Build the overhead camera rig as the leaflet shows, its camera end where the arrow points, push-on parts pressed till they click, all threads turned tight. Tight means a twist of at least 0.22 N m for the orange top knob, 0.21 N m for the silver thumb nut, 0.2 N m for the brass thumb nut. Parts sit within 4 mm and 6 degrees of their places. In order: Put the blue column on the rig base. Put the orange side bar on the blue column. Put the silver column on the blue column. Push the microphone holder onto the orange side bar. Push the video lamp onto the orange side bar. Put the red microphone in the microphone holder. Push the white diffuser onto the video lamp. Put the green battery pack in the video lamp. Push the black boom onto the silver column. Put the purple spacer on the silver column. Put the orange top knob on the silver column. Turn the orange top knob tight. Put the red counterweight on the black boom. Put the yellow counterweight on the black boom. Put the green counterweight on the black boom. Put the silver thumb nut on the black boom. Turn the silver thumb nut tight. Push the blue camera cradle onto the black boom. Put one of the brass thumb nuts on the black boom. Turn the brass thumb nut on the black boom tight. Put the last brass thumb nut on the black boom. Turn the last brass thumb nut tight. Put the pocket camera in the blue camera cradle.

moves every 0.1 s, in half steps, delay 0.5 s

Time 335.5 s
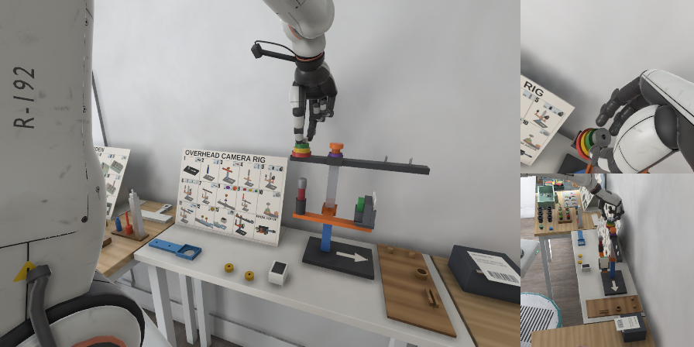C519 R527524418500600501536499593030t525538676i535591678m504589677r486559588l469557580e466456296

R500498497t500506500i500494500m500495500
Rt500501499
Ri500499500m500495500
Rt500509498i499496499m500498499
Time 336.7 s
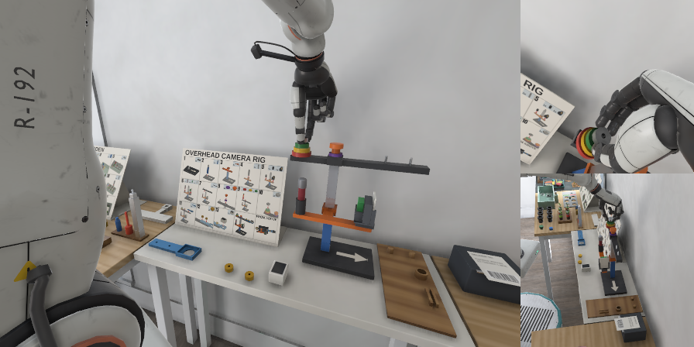C519 R528524417500600500536500593021t521545676i534588678m509586678r486557591l470556582e466456296

R500496497499528498500t508536487i496483494r499501496l500501497
R500496497499528498500t510537486m500483492r499501497l500501497
R500496497499528498500
R500496497500526500500i497482493r500502498l500501499
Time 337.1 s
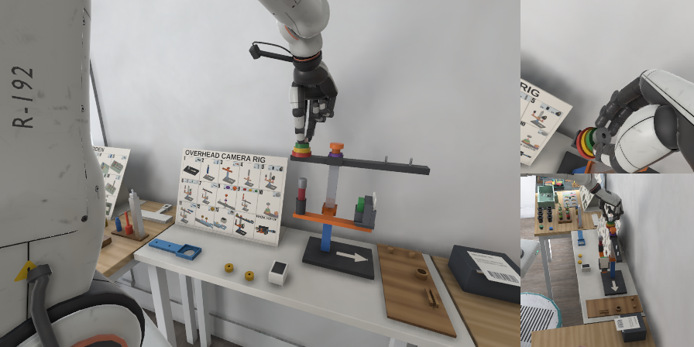C519 R528524417500600500542500591020t520545676i534587678m509586678r486557587l470557578e465456295

R500496497500520500500
R500496497500514500500t512537486r500502499
R500496497499512498500
R502496496499512498500t514537486i497483494m498482492
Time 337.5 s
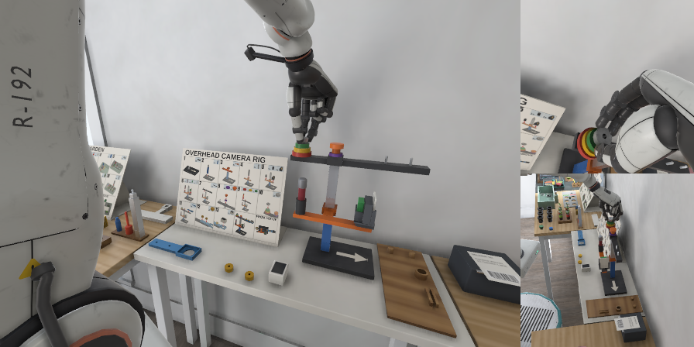C519 R527524417500600500559500581020t517546676i533587678m508586678r486558582l470558574e464456295

R502496496500510500500
R500496497500510500500
R500496497500510500500t515537486
R500498497500498500500
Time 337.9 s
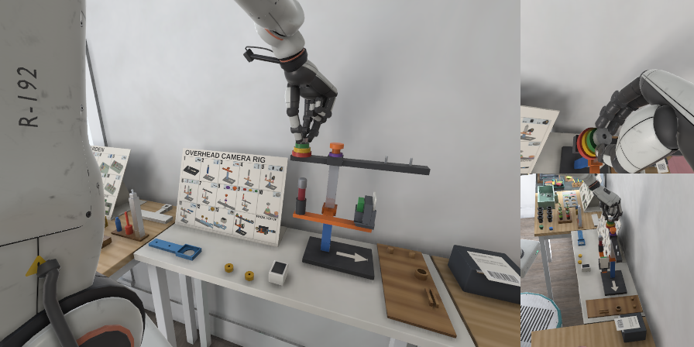C519 R527524417500600500572500569020t516546676i534586678m510587678r486560580l469559572e464456296

hold
hold
Rt515537486
hold
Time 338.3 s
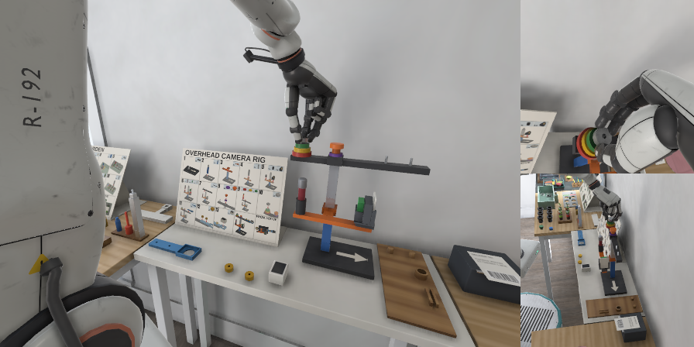C519 R528524417500600500577500564019t516546676i535586678m509587678r486561580l469559572e464456297

Rt510525492i497488496m499489495
R500498497t502506499i499497499m500497499
Rt500499500i500501500m500501500
Rt500499500i500501500m500502500
R500494497t500499500i500502500m500502500
R500488497t500498500i500502500m500502500
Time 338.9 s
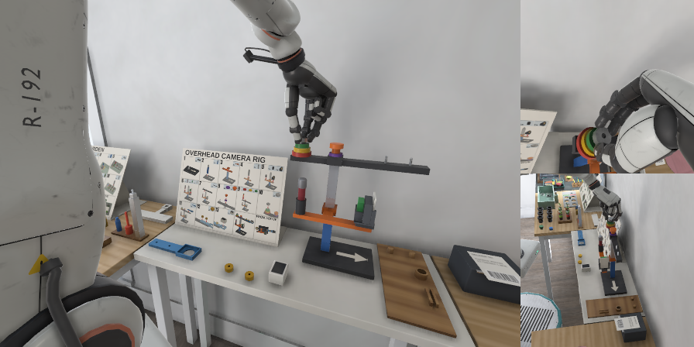C519 R528524417500600500576500565020t518545676i535586678m509586678r486561580l469559572e464456297

R500480497t502494500i500507500m500506500r500499502l500499502
R500470497t503491500i499509500m500509500r500498506l501496504
R499468496t503493500r500498505l501497507
R500478497t502497500r500498509l501499504
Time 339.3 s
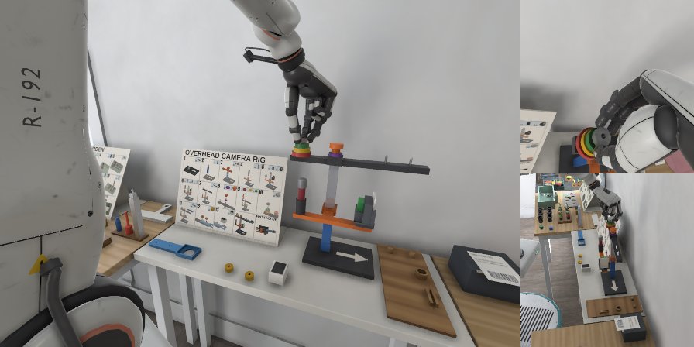C519 R528524417500600500576500565024t517543677i535588678m509588678r486561580l469559572e464456297

Rl500500503
Rr500499506l500500502
Rl500500502
Ri500501500r500500502l501500502
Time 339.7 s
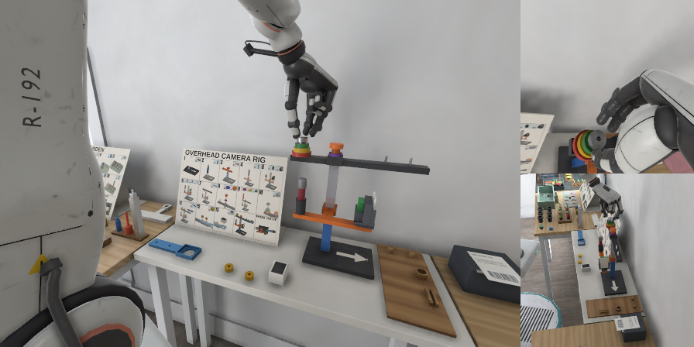C519 R528520417500600500577500564036t519537677i535595678m509594678r486559582l469557574e464456297

Rt501493501i499510502m499492495l501500502
Rt500476503i495526503m498475476l501500502
Rt500460501i494540501m499467452r500500501l500500503
Rt500460497i492534497m501475442
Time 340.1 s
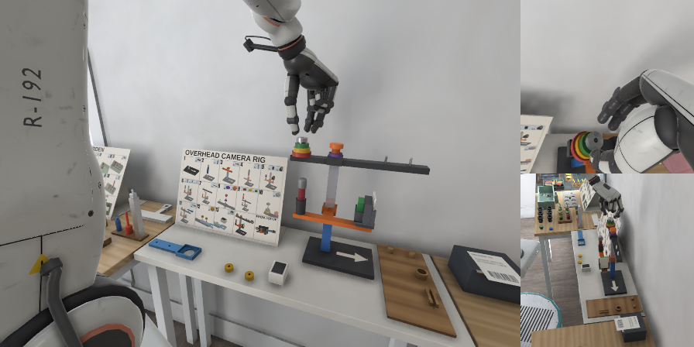C519 R528518417500600500577500564043t521534677i534598678m509598678r486557592l469556580e464456297

Rt501473496i492523495
Rm501498477
Rm501500490
hold
hold
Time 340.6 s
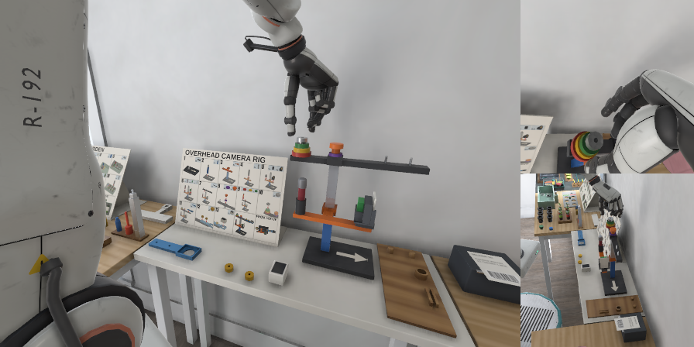C519 R528518417500600500577500564058t521519679i531617681m507579662r486557593l470556582e464456297

hold
hold
hold
hold
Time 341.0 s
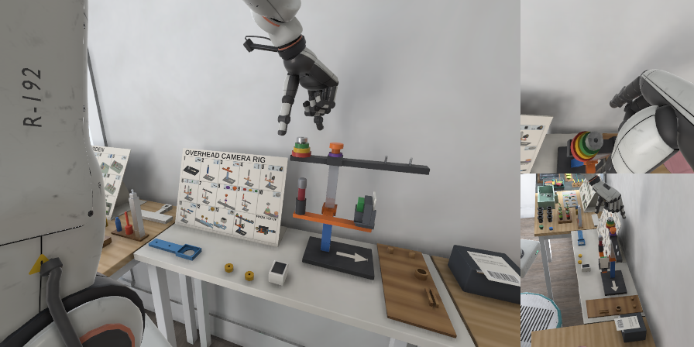C519 R528518417500600500577500564098t522485675i522646677m509562607r486557594l470556584e464456297

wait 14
R482508496500498500500t500509502i500497501
R466518496500494500500t500514502i500491501
R448528495500492500500t500517501i500488501
R438536495501492502500t499512500i499488500
R425546495500490500500t499510500i499490500
R415554493500488500500t500512500i500489500
R411560494501486502500t500513500i500490500
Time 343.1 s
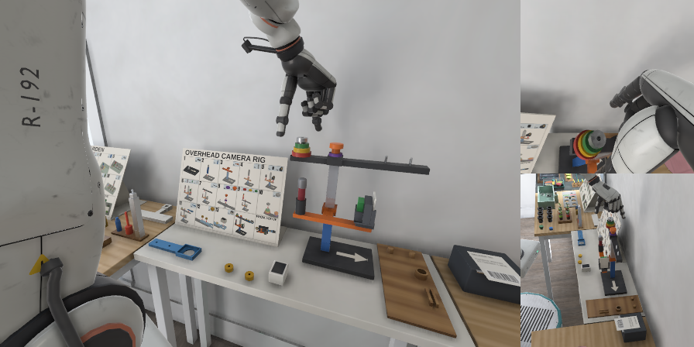C519 R526518417500600500576500565097t522486675i522646677m509562605r486557594l470556584e463456296

R413562492501486502500t500510500i500490500
R417566494501488502500t500508498i500489498
R418568496500488503500t500508493i500489493
R419572495500488503500t501510486i501488485
